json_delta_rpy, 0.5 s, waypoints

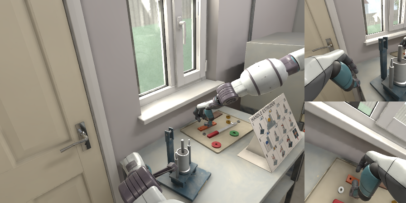R 685 -674 39, 9 4 -100, 75 -65 4, 17, tips 24 32 133, 26 84 135, 9 54 93. L 833 -164 116, 0 -48 -88, -79 54 -30, 20, tips 22 -38 153, 30 -78 154, 6 -78 155. Base. Camera 575 329 663, 34 -84 -42, -94 -33 -9

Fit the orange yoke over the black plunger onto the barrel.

{"right": {"position": {"x": 0.9, "y": -0.4, "z": -17.2}, "rotation": {"roll": -0.3, "pitch": -0.1, "yaw": 0.0}, "thumb": {"thumb_x": 0.3, "thumb_y": -0.1, "thumb_z": 0.0}, "index": {"index_x": 0.0, "index_y": 0.4, "index_z": 0.0}, "middle": {"middle_x": 0.0, "middle_y": -0.2, "middle_z": 0.0}}, "left": {"thumb": {"thumb_x": 0.1, "thumb_y": 0.3, "thumb_z": -0.6}, "index": {"index_x": 0.0, "index_y": -0.8, "index_z": 0.2}, "middle": {"middle_x": -0.8, "middle_y": -0.3, "middle_z": -0.3}}, "base": {"forward": 0.1, "left": -0.1, "turn_left": 0.0}}
